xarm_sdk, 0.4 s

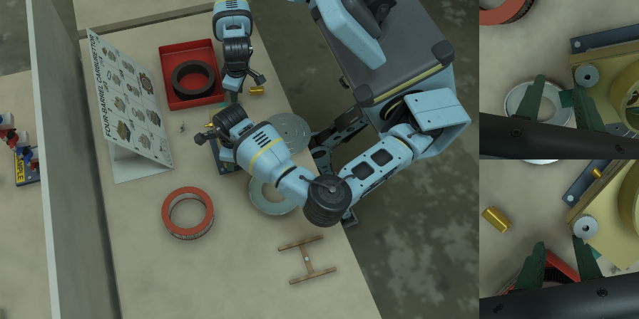R 443 -119 128, 0 -1 -100, 60 80 -1, 34. L 524 110 131, 1 1 -100, -42 -91 -1, 36. Base. Camera 664 687 1236, -13 -46 -88, -96 28 -1
right.set_servo_cartesian([442.6, -118.9, 127.7, -179.4, 0.2, 142.9])
right.set_gripper_position(263)
left.set_servo_cartesian([524.4, 109.7, 131.0, -179.3, -0.3, -24.9])
left.set_gripper_position(275)
base.move(0.0, 0.0, 0.0)

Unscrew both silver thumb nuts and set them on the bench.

right.set_servo_cartesian([446.3, -85.5, 124.9, -180.2, -0.1, 143.1])
right.set_gripper_position(276)
left.set_servo_cartesian([530.9, 81.9, 127.3, -180.0, -0.3, -25.2])
left.set_gripper_position(278)
base.move(0.4, 0.1, 0.0)
